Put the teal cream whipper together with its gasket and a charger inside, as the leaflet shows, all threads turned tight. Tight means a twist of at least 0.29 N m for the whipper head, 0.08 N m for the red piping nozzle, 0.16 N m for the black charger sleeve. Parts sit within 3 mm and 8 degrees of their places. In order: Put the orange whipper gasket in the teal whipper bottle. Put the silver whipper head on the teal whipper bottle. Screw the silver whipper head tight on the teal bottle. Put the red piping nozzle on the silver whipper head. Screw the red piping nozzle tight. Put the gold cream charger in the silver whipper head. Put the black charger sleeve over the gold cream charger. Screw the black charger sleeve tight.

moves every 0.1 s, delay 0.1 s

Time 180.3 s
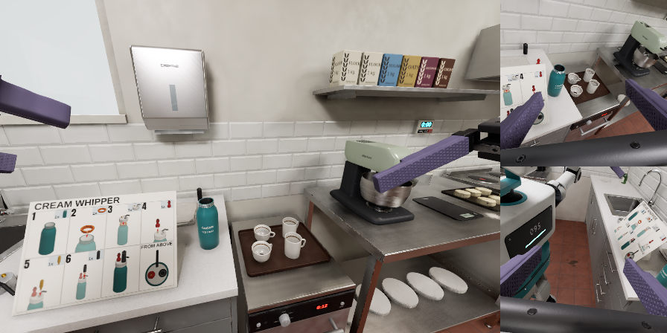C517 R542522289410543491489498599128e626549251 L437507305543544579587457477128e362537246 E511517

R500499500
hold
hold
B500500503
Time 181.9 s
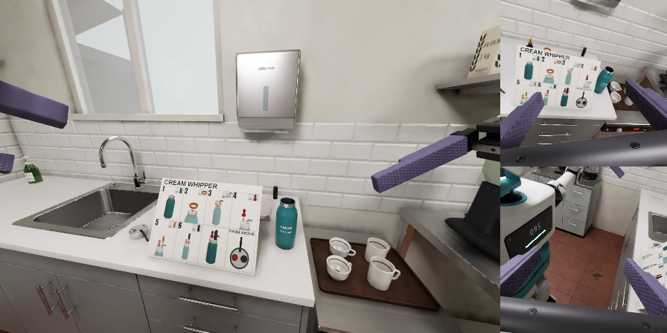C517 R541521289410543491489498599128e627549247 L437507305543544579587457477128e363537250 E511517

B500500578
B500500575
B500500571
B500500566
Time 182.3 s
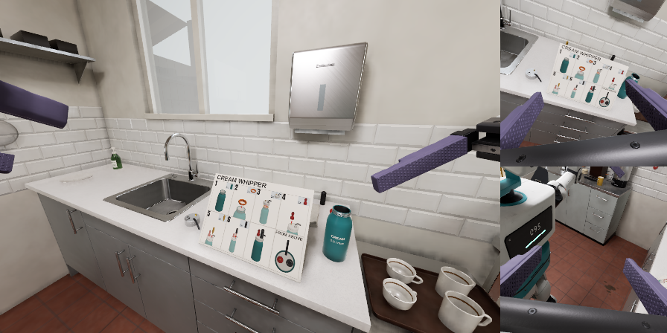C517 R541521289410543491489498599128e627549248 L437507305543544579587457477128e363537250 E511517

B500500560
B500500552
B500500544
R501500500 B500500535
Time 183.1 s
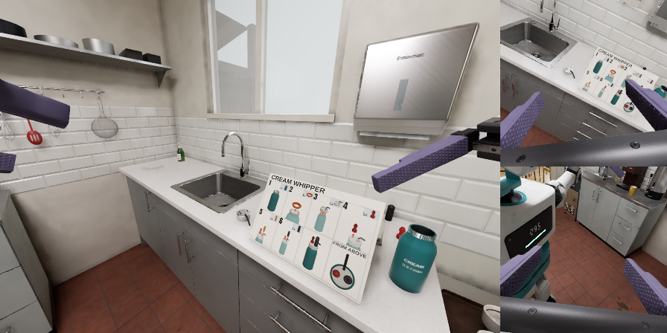C517 R541521289410543491489498599128e626549251 L437507305543544579587457477128e362536246 E511517

B520500499
B533500500
B544500500
B553500499
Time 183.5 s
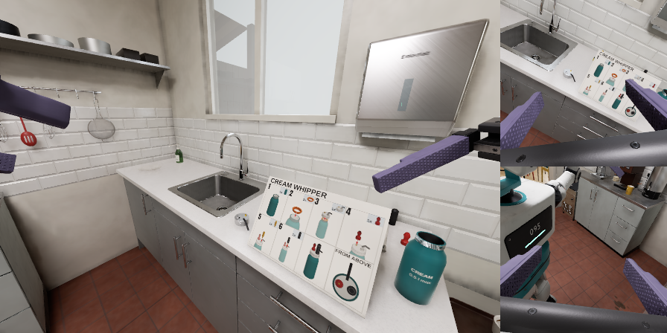C517 R542521289410543491490498599128e626549249 L437507305543544579587457477128e362536244 E511517

B559500499
B562500499
B563500500
B561500500
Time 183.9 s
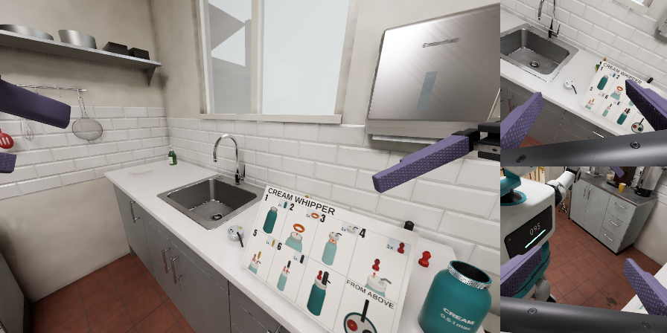C517 R542521289410543491489498599128e625549248 L437507305543544579587457477128e361536242 E511517

B556500499
B549500499
R500499498 B541500499
B530500500
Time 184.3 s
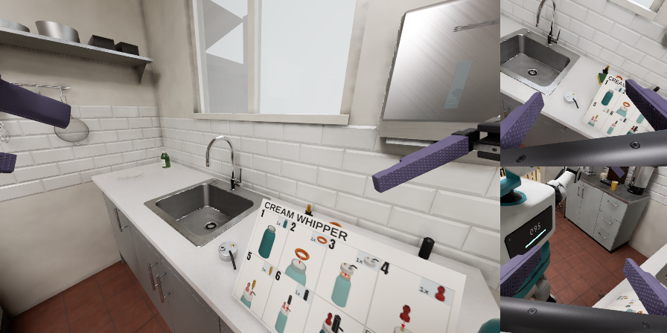C517 R542521289410543491489498599128e625549249 L437507305543545579587457477128e361536243 E511517

B518500500
B506500499
B500500493
B498500484
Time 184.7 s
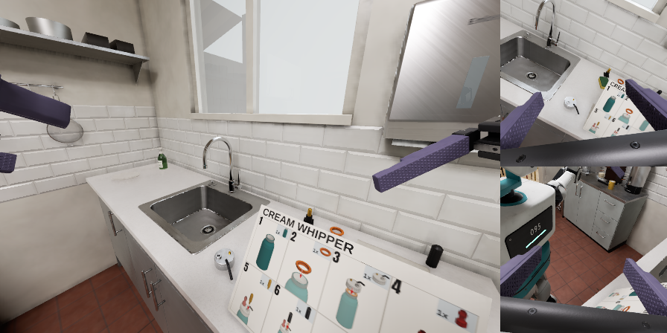C517 R542521289410543491489498599128e626549251 L437507305543545579587457477128e362536245 E511517

B500500474
B501500465
L501500501 B501500456
R501500499 B500500448
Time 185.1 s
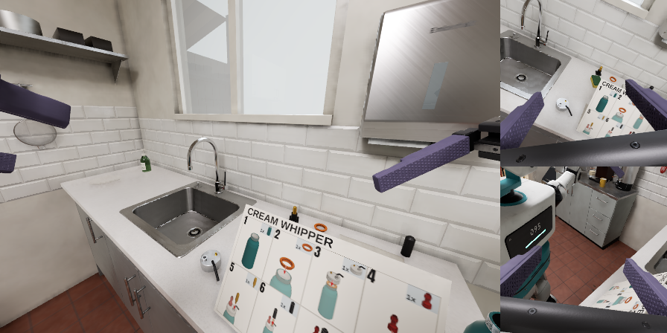C517 R542521289410543491489498599128e625549253 L437507305543544579587457477128e362536243 E511517

R501500499 B500500441
L501500500 B500500435
B500500430
B500500425
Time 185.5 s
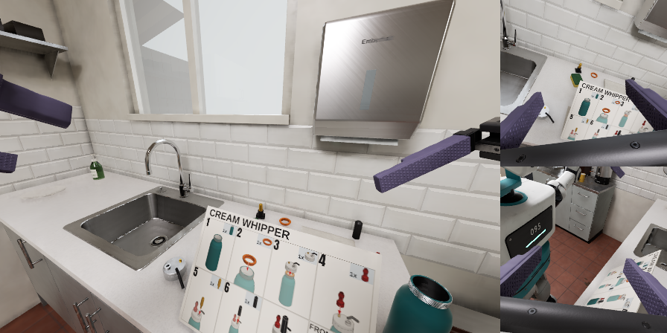C517 R542521289410543491489498599128e625549254 L437507305543544579587457477128e361536242 E511517

B500500422
B500500421
B500500420
B500500421
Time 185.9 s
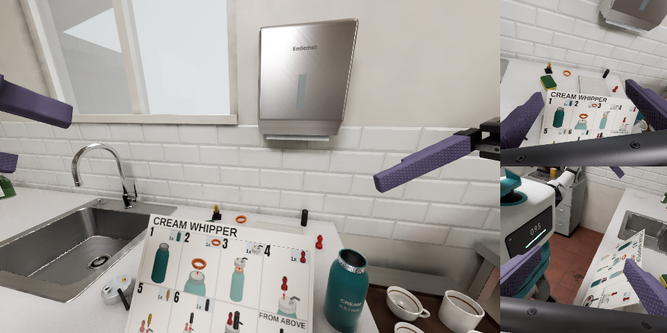C517 R542521289410543491490498599128e625549255 L437507305543545579587457477128e361536241 E511517

B500500423
B500500426
B500500430
B500500436
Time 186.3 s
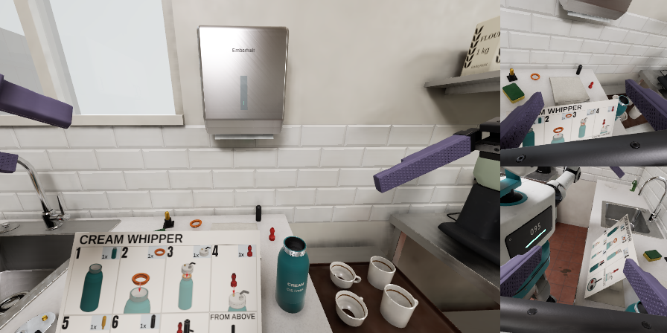C517 R542521289410543491490498599128e625549254 L437507305543545579587457477128e361536242 E511517

B500500443
B500500450
B500500458
B500500467
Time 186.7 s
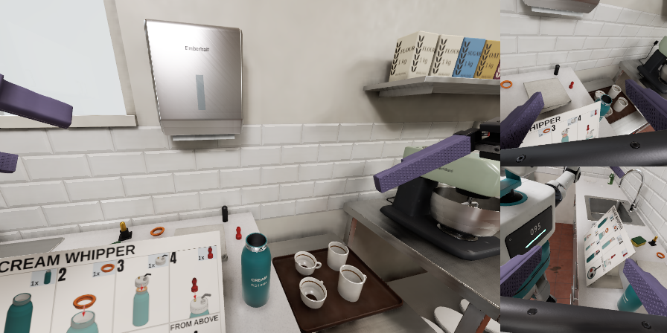C517 R542521289410543491490498599128e625549253 L437507305543545579587457477128e361536243 E511517

L499500500 B500500476
B500500486
R499500501 L499500499
hold
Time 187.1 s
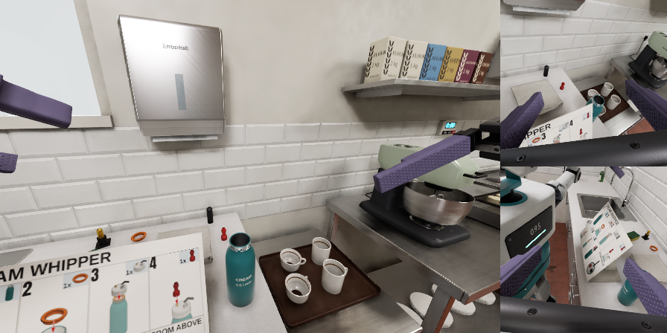C517 R542521289410543491489498599128e626549251 L437507305543544579587457477128e362536245 E511517

R499500500 L499500500
hold
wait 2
E512509
E539529
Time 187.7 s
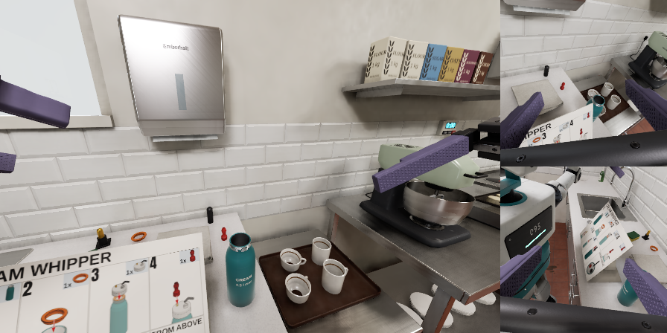C517 R541521289410543491489498599128e626549251 L437507305543544579587457477128e362536246 E511517

E572554
E597573
E603578
E588566
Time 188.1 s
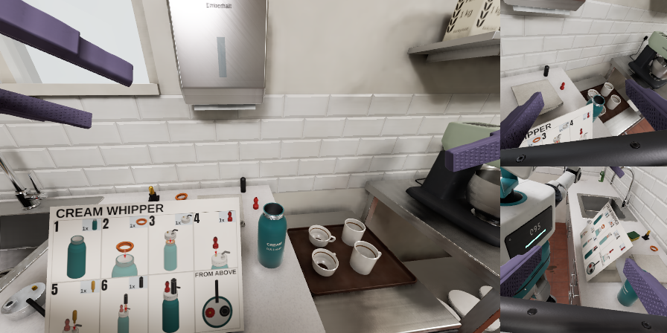C527 R554518278411543513514498599128e627545221 L457504319561544566579457456128e370533279 E525528

E556542
hold
hold
hold
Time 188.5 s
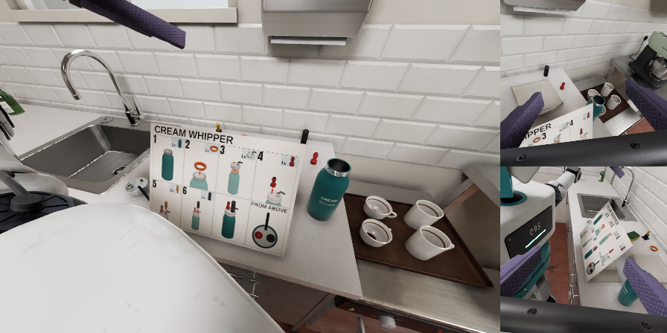C540 R566514261419543539543498590128e618541185 L484500329578544545562457435128e390529317 E542541

hold
hold
hold
L502505515501499501500
L503511531501498502493
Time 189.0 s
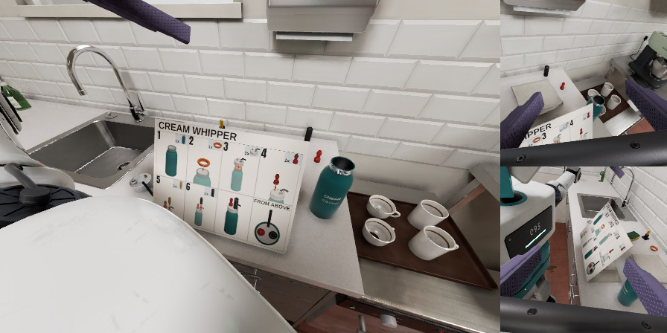C541 R566514261419543540544498590128e617541184 L485500330578544544562457434128e390529319 E543541

L505517544501498504500
L505519550502497504490
L505519552502497504500
L506520553502497504496
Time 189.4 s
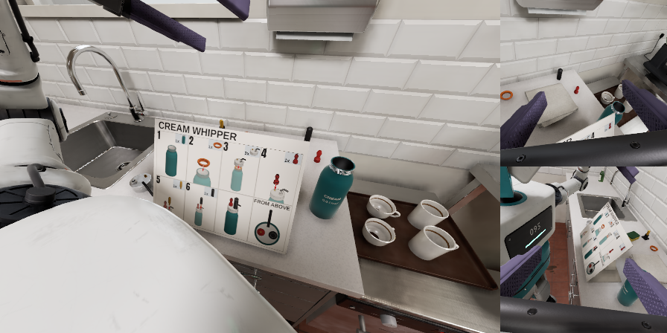C541 R566514261419543540544498590128e617541184 L487507349574547547566462435118e398538328 E543541

L505520554503496505500
L505519554503496505496
L505519553502496504500
L505519553502496504496
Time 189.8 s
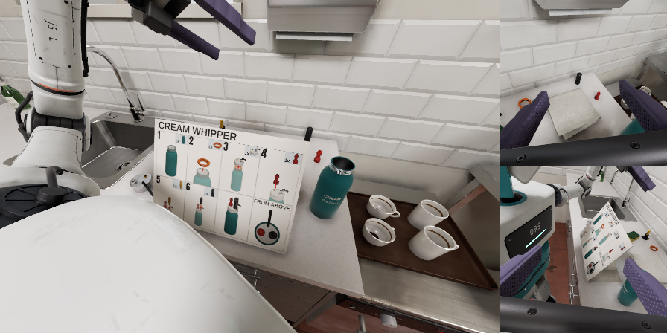C541 R566514261419543540544498590128e617541184 L490516373569551552571468437110e404545332 E543541

L505519554503496504500
L504517555504496504496
L505518555503496504500
L505517552503496503500
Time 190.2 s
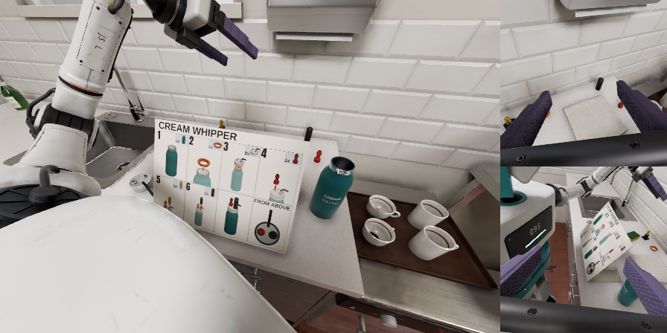C541 R566514261419543540544498590128e617541184 L492525396562554557576475440102e406545334 E543541

L504513540503497502500
L502508527502498502500
L500502514
L500500504501499500497
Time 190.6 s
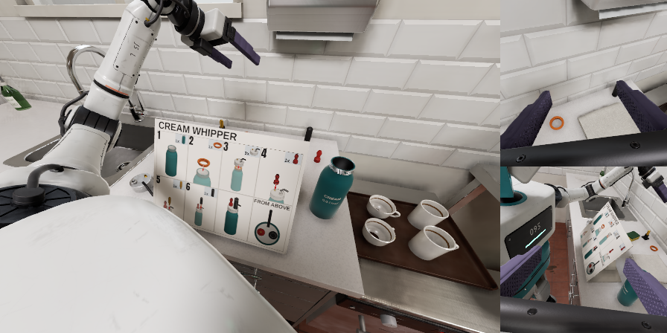C541 R566514261419543540544498590128e617541184 L494531411558555559579480442102e414548338 E543541

L500499500501499499497
hold
hold
hold
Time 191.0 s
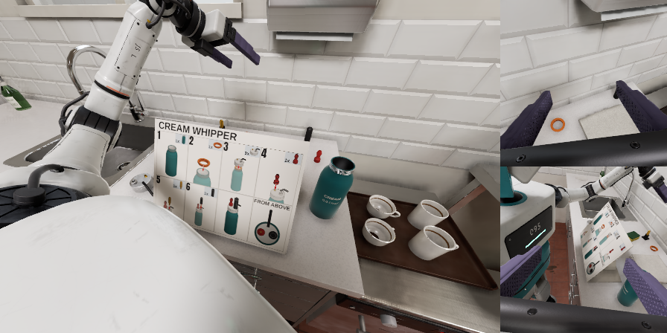C541 R566514261419543540543498590128e617541184 L494530412558554561579480442099e414548338 E543541

hold
hold
Le497495499
Le491490496
Le487485494
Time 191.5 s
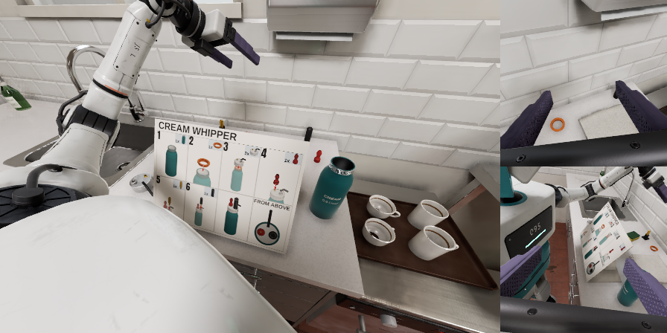C541 R566514261419543540543498590128e617541184 L494531412558554561579480442099e413548338 E543541

Le487484494
Le488485494
Le490487495
Re501499499 Le493489495
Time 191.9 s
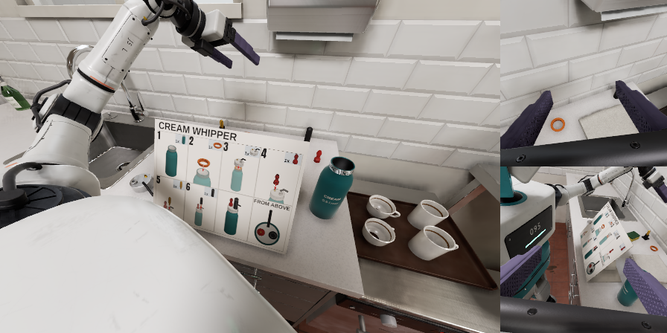C541 R566514261419543540543498590128e617541184 L494531412558554561579480442099e408542336 E543541

Re501500500 L500501500e494491496
Le496491497
Re501500500 Le496492497
hold
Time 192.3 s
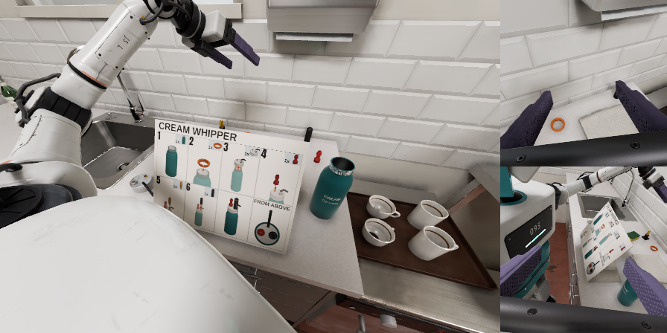C541 R566514261419543540544498590128e617541183 L494531412558554561579480442099e405538334 E543541

hold
hold
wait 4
L500501500
hold
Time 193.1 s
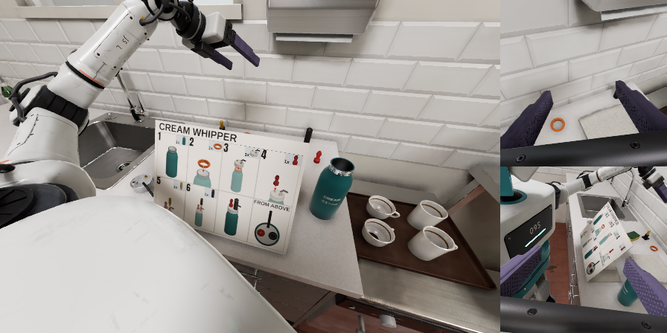C541 R566515261419543540544498590128e617542183 L494531412558554561579480442099e405537333 E543541

L500500500499500500500
hold
L501500500
hold
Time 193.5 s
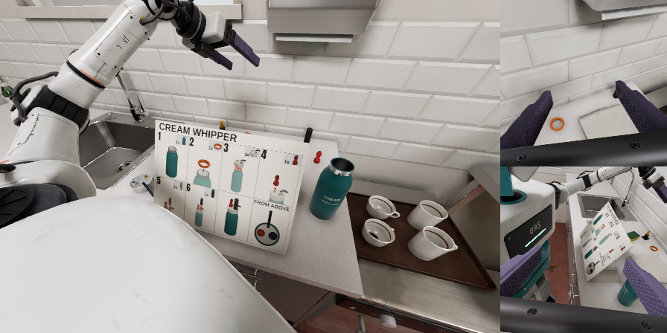C541 R566515261419543540544498590128e617542183 L494532412558555560579479442099e405537333 E543541

hold
hold
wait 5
Re501500500 Le496495497
hold
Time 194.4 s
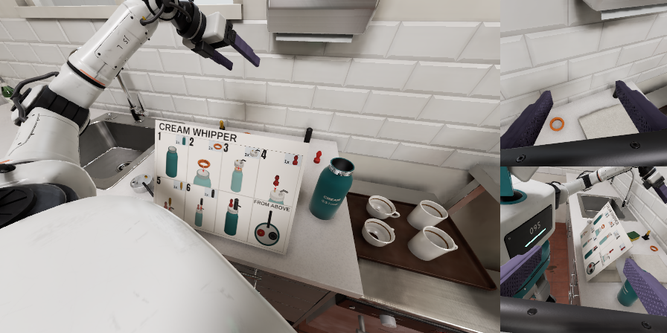C541 R566515261419543540544498590128e617542183 L494532412558555560579479442099e405537333 E543541

Re501500500 L500500499e496494497
Re501500500 Le497494497
hold
hold
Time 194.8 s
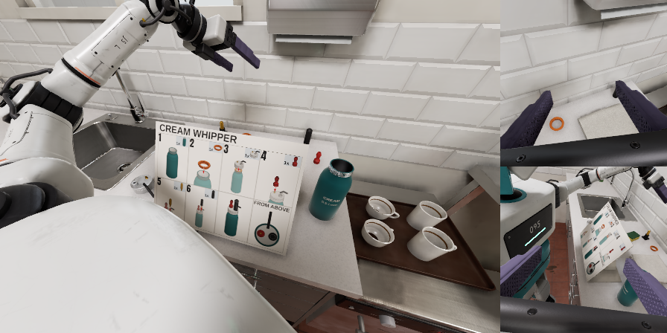C541 R566516261419543540543498590128e617543183 L494533412558555560579479442099e403535332 E543541

L500501500500501500500
hold
hold
hold
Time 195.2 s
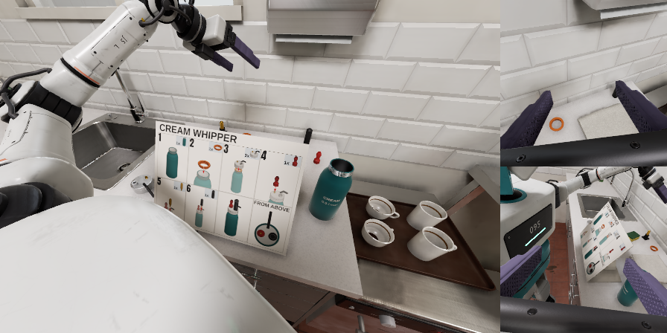C541 R566515261419543540544498590128e617543183 L494533412559554560579479442099e403535332 E543541

hold
hold
L501500500
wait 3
Re501500500 Le490473488
hold
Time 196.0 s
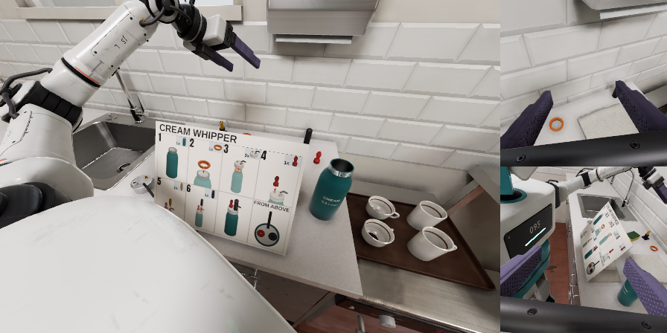C541 R566515261419543540544498590128e617543183 L494533412559554560579479442099e403535332 E543541

L497499501e489474487
Le490479488
hold
L491500503499498499500
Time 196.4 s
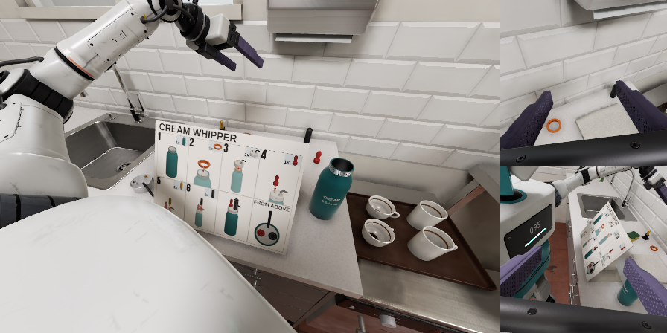C541 R566515261419543540544498590128e617542184 L496532411559554559578480440099e402529331 E543541

hold
L499503501
L501518507498500503500
L500533514496499506500e508498506
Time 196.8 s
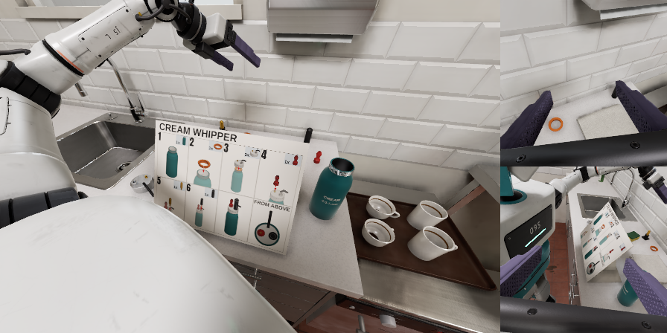C541 R566515261419543540543498590128e617542184 L494532412559554560579479442099e401526329 E543541

L501548520495498508500e512502510
L501558523494498510497e517500513
L501562525494498511500e521499515
L501561525494498510500e526498517
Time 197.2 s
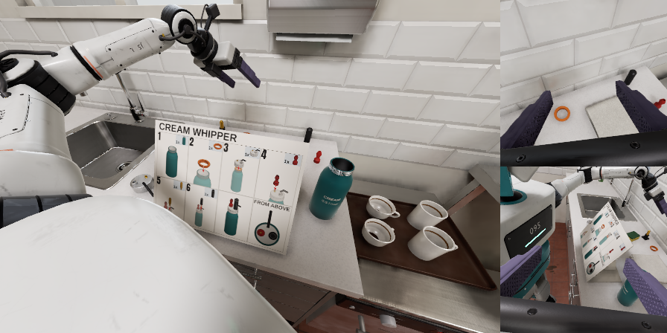C541 R566515261419543540544498590128e617542184 L494552420550565556582484445099e406526333 E543541

L501563525493498511500e531496517
L500562525494498511500e537495518
L501561525494498510500
L500559525494498510500
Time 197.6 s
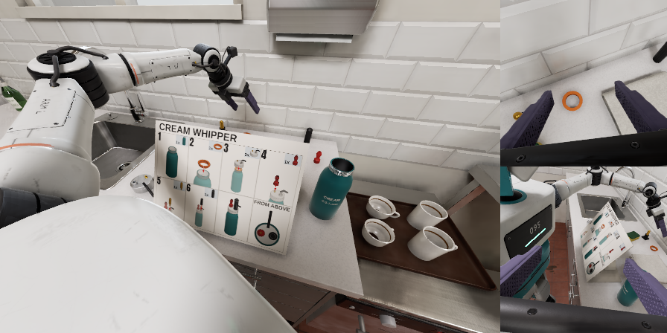C541 R566515261419543540544498590128e617542184 L495579430537578550585492448096e420524340 E543541

L500547520496498509500
L500531514498498506500
L500514507
hold
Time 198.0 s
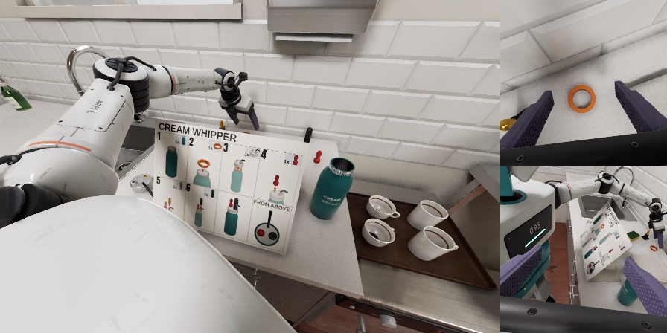C541 R566515261419543540544498590128e617542184 L495600439526586545587499451096e437529346 E543541

L500499501500500500500
hold
hold
L498515502500500501480
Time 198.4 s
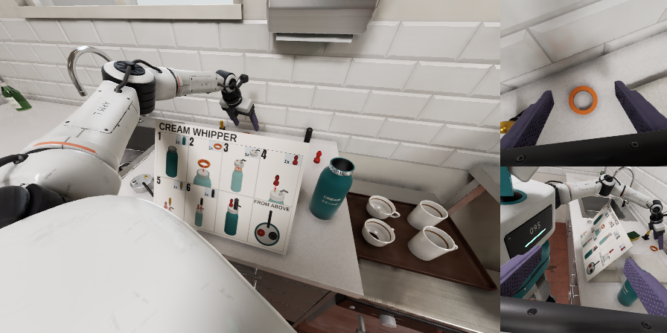C541 R566515261419543540544498590128e617542184 L495601440526586544587499451096e438529347 E543541

L496528503500499501474
L497528502
L500518501
L500509500
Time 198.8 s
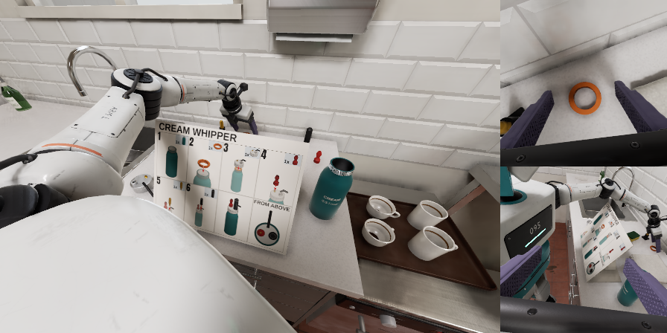C541 R566515261419543540544498590128e617542184 L494610440524586544588500452090e440533347 E543541

L500504500
hold
hold
L500500500500500500481
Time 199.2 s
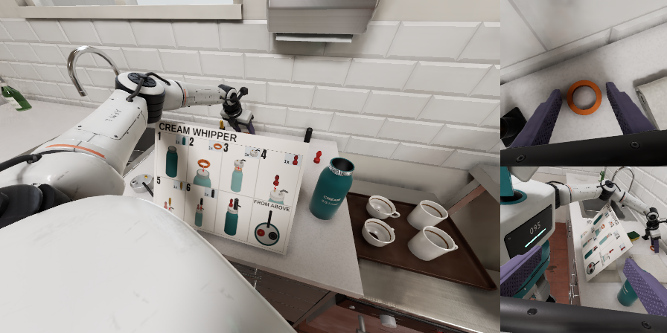C541 R566515261419543540544498590128e617542184 L494612440525586545588500452070e440535348 E543541

hold
hold
hold
hold
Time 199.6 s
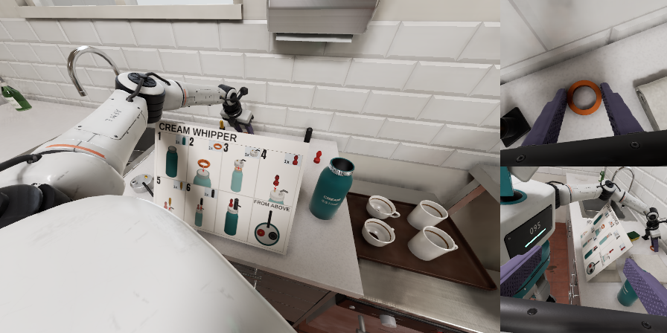C541 R566515261419543540544498590128e617542184 L494612440525586545588500452053e440535348 E543541

hold
L501488498500500500497
L505475493
L514466480501501500500
L524463467501502500500e481480494
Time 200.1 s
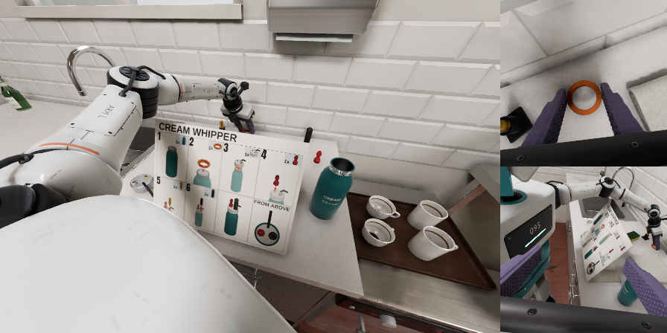C541 R566515261419543540543498590128e617542184 L496605438525586545588500452053e439532347 E543541

L529462460500502499500
L531464456499503499500
L531467453499505499500
L531469451499507499500
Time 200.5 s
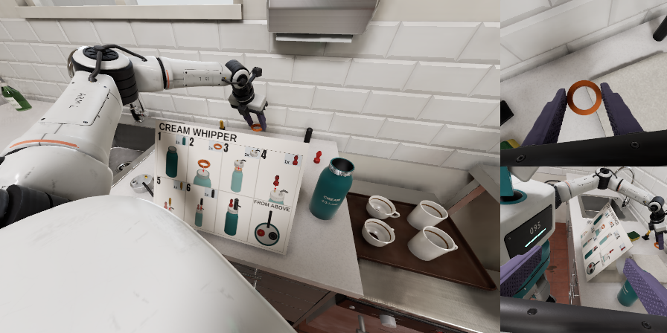C541 R566515261419543540543498590128e617542184 L509590420527585545585500448053e431524345 E543541

L531472449499508498500e495486495
L531474447500509498500
L529475446501510499500
L528475445502511501500
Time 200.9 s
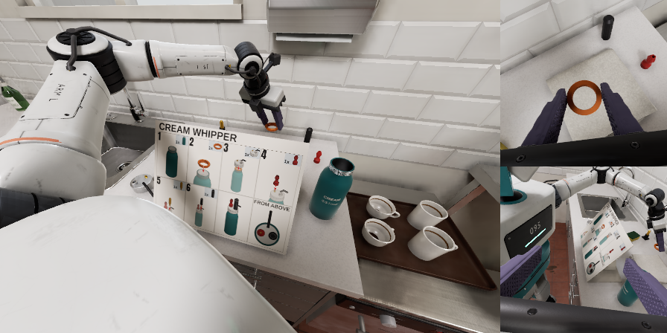C541 R566515261419543540543498590128e617542184 L522577398535584542578498438053e428518342 E543541

L527476445504511502500e508484497
L525477444505511503500e511480496
L522479443505511504500e514479496
L521481442505511504500e517478495
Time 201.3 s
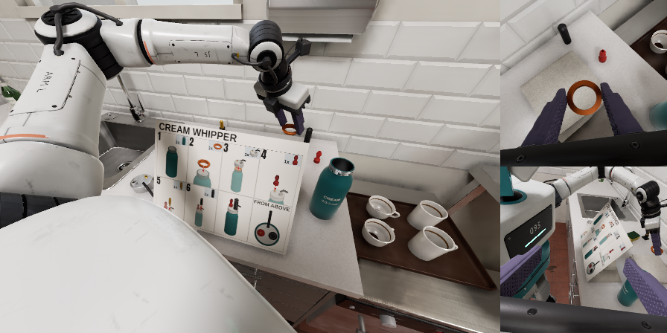C541 R566515261419543540543498590128e617542184 L533567374538582542567506426053e431511341 E543541

L520484441503510503500e519479494
L519486439499509502500e520480494
L517490437494507500500e519483494
L515495438491505499500e517487495
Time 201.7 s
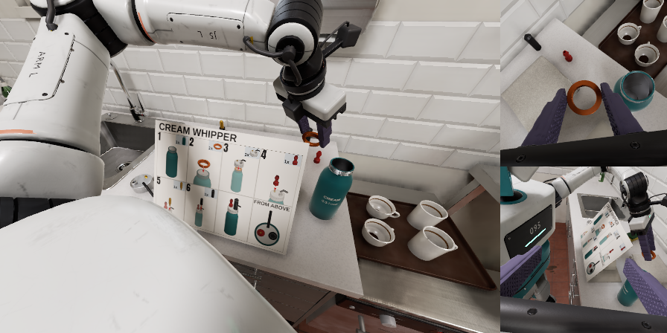C541 R566515261419543540543498590128e617542184 L541560348541583538556510418053e439502338 E543541

L511498451491504499500e513492496
L508498467493503499500
L504499484
hold
